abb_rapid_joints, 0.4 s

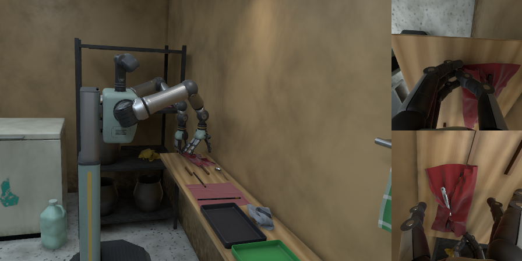R joints 116 -1 -125 83 -57 29 -23, 557 21 80, 1 0 -100, -95 -31 -1, 123, tips 0 -72 146, 23 103 129, 0 69 148, -23 101 130. L joints 112 38 -124 115 -64 7 -17, 475 199 31, 1 0 -100, 100 -2 1, 0, tips 0 6 143, 23 3 144, 0 -7 148, -23 4 144. Torso joints 708. Base. Camera -91 -1903 691, 29 93 -23, 96 -29 6
T_ROB_R: MoveAbsJ [115.6,-1.3,-125.4,82.8,-56.9,29.3,-23.3], vmax, fine, tool0;
T_ROB_R: g_MoveTo 123.4;
T_ROB_R: Set_thumb [0.0,-72.0,145.7];
T_ROB_R: Set_index [23.0,102.5,129.3];
T_ROB_R: Set_middle [0.0,69.0,148.0];
T_ROB_R: Set_ring [-23.0,101.5,130.1];
T_ROB_L: MoveAbsJ [111.9,37.6,-124.0,115.1,-64.4,6.8,-17.2], vmax, fine, tool0;
T_ROB_L: g_MoveTo 0.0;
T_ROB_L: Set_thumb [0.0,5.5,143.4];
T_ROB_L: Set_index [23.0,2.7,143.8];
T_ROB_L: Set_middle [0.0,-6.8,147.9];
T_ROB_L: Set_ring [-23.0,3.6,143.8];
Set_torso [708.3];
Set_base [0.0,0.0,0.0];

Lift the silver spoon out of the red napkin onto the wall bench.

T_ROB_R: MoveAbsJ [115.4,-1.7,-125.7,82.2,-56.8,29.4,-24.1], vmax, fine, tool0;
T_ROB_R: g_MoveTo 104.1;
T_ROB_R: Set_thumb [0.0,-60.6,144.7];
T_ROB_R: Set_index [23.0,101.9,128.9];
T_ROB_R: Set_middle [0.0,58.7,146.8];
T_ROB_R: Set_ring [-23.0,102.4,128.3];
T_ROB_L: MoveAbsJ [113.3,38.3,-123.5,115.8,-65.4,8.0,-17.1], vmax, fine, tool0;
T_ROB_L: g_MoveTo 3.3;
T_ROB_L: Set_thumb [0.0,12.4,145.2];
T_ROB_L: Set_index [23.0,-11.1,146.5];
T_ROB_L: Set_middle [0.0,-10.7,146.6];
T_ROB_L: Set_ring [-23.0,-10.3,146.4];
